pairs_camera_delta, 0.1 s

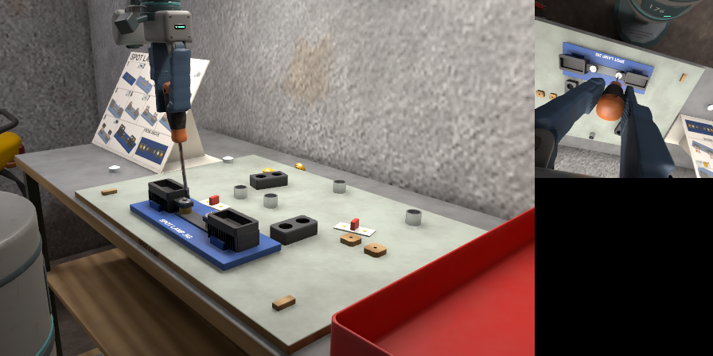R -166 -122 839, 1 96 29, -61 -23 76, 31. Base. Camera 362, 0 -95 -30

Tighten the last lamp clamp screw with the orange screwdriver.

position x=+0 y=+4 z=+5 rotation rx=+0.5 ry=+12.0 rz=+4.3 grip=-9 | base forward=+0 left=+0 turn_left=+0.0
